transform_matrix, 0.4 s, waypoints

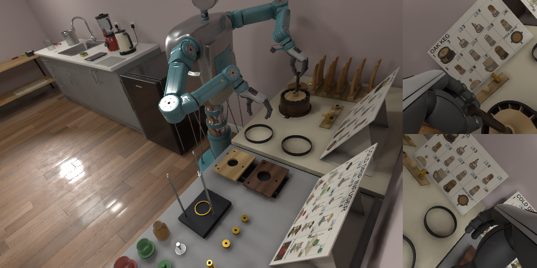R 412 -271 962, 0 0 -100, 100 0 0, 59, tips 15 10 124, 24 84 125, 6 84 125. L 496 102 980, 0 0 -100, -98 19 0, 6, tips 15 -35 124, 25 -60 126, 6 -51 125. Base. Camera 745 -1104 1575, -51 62 -60, 85 49 -21
right matrix: 0.000 1.000 0.000 0.412 1.000 0.000 0.000 -0.271 0.000 0.000 -1.000 0.962; gripper: 0.059; thumb: 0.015 0.010 0.124; index: 0.024 0.084 0.125; middle: 0.006 0.084 0.125
left matrix: -0.186 -0.982 -0.002 0.496 -0.982 0.186 -0.004 0.102 0.004 0.001 -1.000 0.980; gripper: 0.006; thumb: 0.015 -0.035 0.124; index: 0.025 -0.060 0.126; middle: 0.006 -0.051 0.125
base: 0.000 0.000 0.000

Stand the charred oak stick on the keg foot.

right gripper: 0.060; thumb: 0.015 0.009 0.124; index: 0.024 0.085 0.125
left matrix: -0.186 -0.982 0.024 0.487 -0.982 0.185 -0.033 0.103 0.028 -0.030 -0.999 0.977; gripper: 0.000; thumb: 0.017 -0.048 0.120; index: 0.022 -0.047 0.121; middle: 0.006 -0.050 0.124
